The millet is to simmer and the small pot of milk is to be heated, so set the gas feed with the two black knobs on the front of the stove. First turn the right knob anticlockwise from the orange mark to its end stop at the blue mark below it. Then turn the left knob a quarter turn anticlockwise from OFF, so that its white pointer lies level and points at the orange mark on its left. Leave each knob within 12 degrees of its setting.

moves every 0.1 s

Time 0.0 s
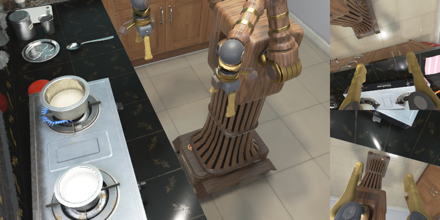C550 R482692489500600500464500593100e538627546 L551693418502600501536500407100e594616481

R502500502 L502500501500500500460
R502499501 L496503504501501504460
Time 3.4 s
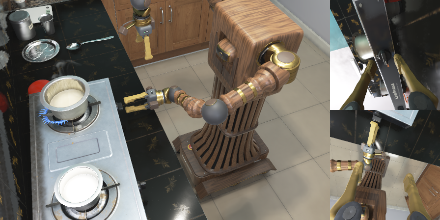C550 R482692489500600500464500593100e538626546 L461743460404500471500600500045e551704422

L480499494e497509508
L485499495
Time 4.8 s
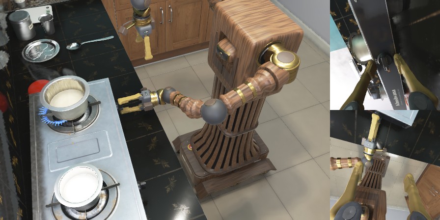C550 R482692489500600500464500593100e538626546 L455743458404500471500600500045e551706422

L501499501500501500460
L500499501502501501460
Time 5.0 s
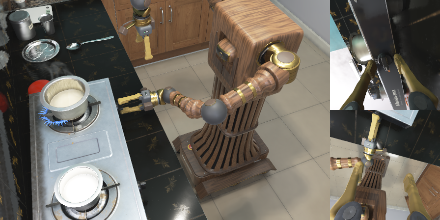C550 R482692489500600500464500593100e538626546 L455743458404500471500600500045e551705422

L500499501506501502460
L501499500511500504500
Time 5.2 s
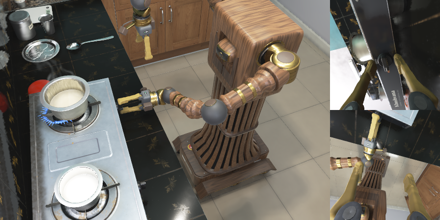C550 R482692489500600500464500593100e538626546 L455743459404500472499600504044e551706422

L501499500522500507500
L502499500534500511461
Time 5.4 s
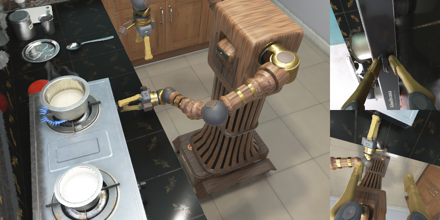C550 R482692489500600500464500593100e538626546 L455743458404500472497599511021e551707422

L502499500546500514500
L502499500555500517500e511534500
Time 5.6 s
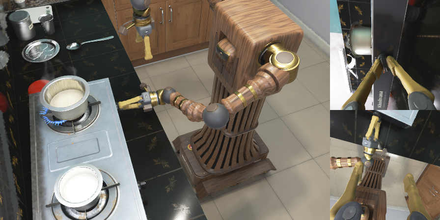C550 R482692489500600500464500593100e538626546 L455743458404500472489591539010e553710421

L502499500560500519500
L502499500561500519500
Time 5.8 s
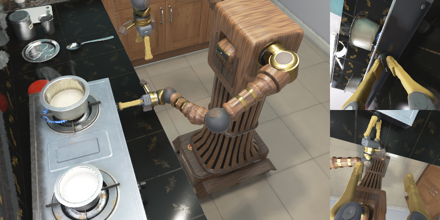C550 R482692489500600500464500593100e538626546 L455743458404500472480572566010e555715420

L502499500556500518500
L502499500549500516500
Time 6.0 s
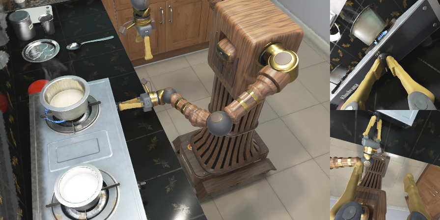C550 R482692489500600500464500593100e538626546 L455743458404500472475547585010e557720420

L502499500538500512500
L502499500527500508500
